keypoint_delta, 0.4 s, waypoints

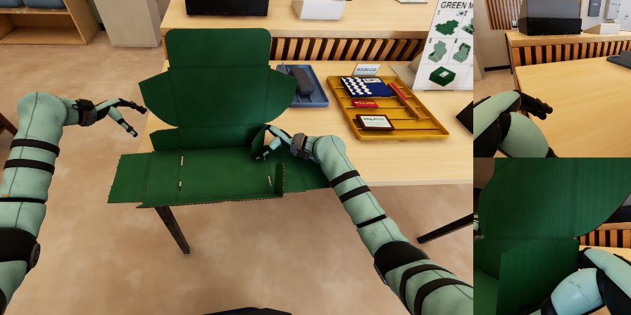R 64 477 420, -83 54 -11, -34 -35 87, 78, tips 27 -4 104, 18 86 105, 3 86 105. L -268 430 459, 70 71 2, 3 0 -100, 81, tips 13 11 103, 18 -88 105, 3 -90 105. Base. Head -8 39. Camera 1274, 2 79 61, 100 -3 0

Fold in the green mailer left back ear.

R497510497498502511502499501t476503499i501500500m500500500 L513515509507495505500495505t500500501i500499500m501501501 B500500500 E500500
